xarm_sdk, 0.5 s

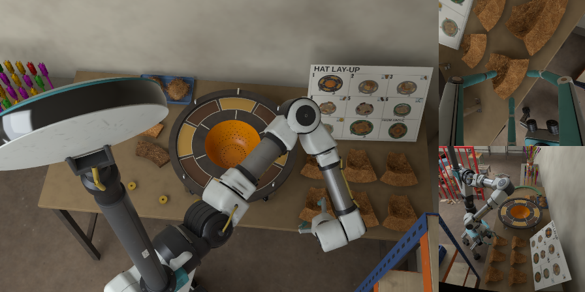R -83 -578 43, 35 -38 -86, -57 64 -51, 80, tips 0 -47 200, 40 23 199, -40 23 199. Base. Camera -358 68 1748, 37 -30 -88, -67 -75 -2
arm.set_servo_cartesian([-83.4, -578.1, 43.1, -149.0, 0.4, -138.1])
arm.set_gripper_position(388)
arm.move_thumb(0.0, -46.6, 199.8)
arm.move_index(40.1, 22.7, 199.3)
arm.move_middle(-40.1, 22.7, 199.3)
base.move(0.0, 0.0, 0.0)

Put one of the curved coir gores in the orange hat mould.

arm.set_servo_cartesian([-80.9, -581.3, 18.6, -149.1, 0.3, -138.2])
arm.set_gripper_position(284)
arm.move_thumb(0.0, -34.0, 199.8)
arm.move_index(29.7, 16.6, 199.3)
arm.move_middle(-29.7, 16.6, 199.3)
base.move(-0.1, 0.0, 0.0)
